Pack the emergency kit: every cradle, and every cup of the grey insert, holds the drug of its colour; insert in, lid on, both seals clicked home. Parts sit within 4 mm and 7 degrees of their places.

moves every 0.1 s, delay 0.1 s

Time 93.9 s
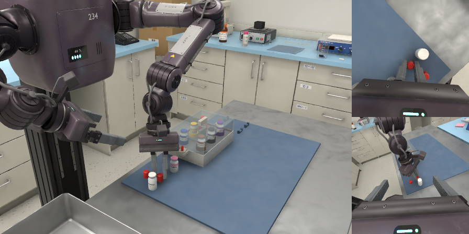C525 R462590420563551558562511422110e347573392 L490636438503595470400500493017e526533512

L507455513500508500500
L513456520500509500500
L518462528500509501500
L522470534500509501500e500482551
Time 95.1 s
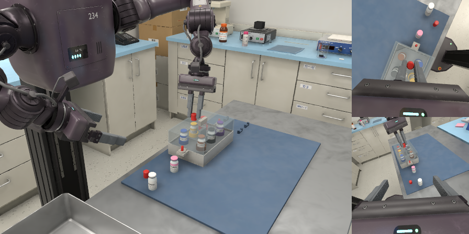C525 R462590420563551558562511422110e346573392 L516608477490595471405500532017e519524569

L529500543501510500500
L529501542501510500500
L529504541500509499500
L528511540500509499500
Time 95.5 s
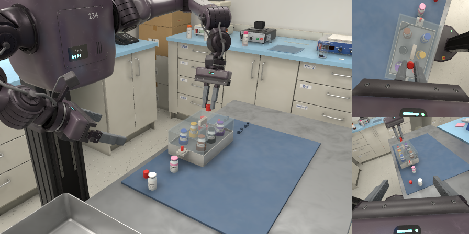C525 R462590420563551558562511422110e347573392 L531608497485595472411500546017e510530584

L524518537501509500500
L515525525501508500500
L507527512501505499500
L502517504500503499500
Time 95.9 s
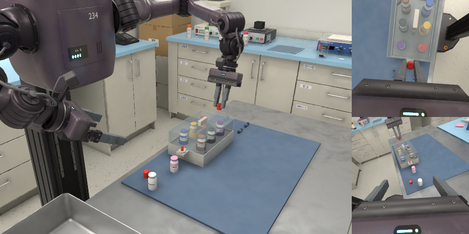C525 R462590420563551558562511422110e347573392 L540617511482595475418499557017e509533585

hold
hold
L499499500
L499500499
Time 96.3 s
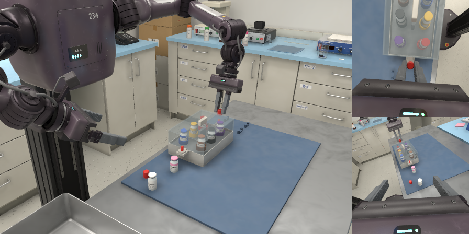C525 R462590420563551558562511422110e346573392 L540620511482595475419500558017e509533585

L499505499500500501500
L498509499499500501500
L498511499499500501500
L499510500
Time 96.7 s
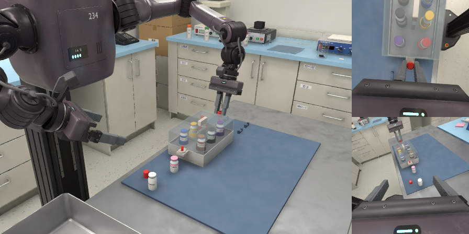C525 R462590420563551558562511422110e347573392 L540623511481595474419500558017e510533584

L499509500
L499509500
L499510500
L498510500
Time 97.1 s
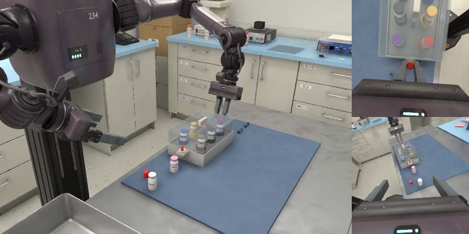C525 R462590420563551558562511422110e347573392 L540627511481595474419499558017e511534583

L498510499
L498512498
L498512499
L498509500500500500504
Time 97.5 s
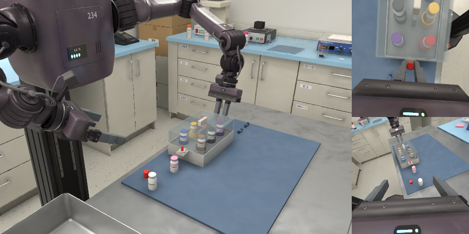C525 R461590420563551558562511422110e347573392 L540629511481595474418500558018e512534582

L499503500
L499498501
L499494501
L499491501500500500504
